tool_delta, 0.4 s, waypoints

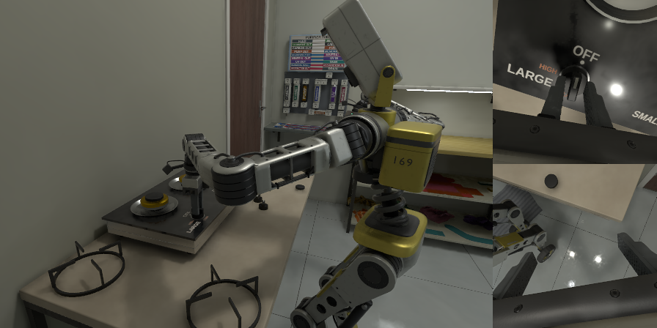R 475 282 1282, -45 88 -11, -23 0 97, 110. L -147 409 770, 0 100 0, 16 0 99, 26. Base. Camera 517, 1 32 95, 100 -2 0

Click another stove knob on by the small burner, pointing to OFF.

R500500500500500500501 L495506479500500497500 B500500500
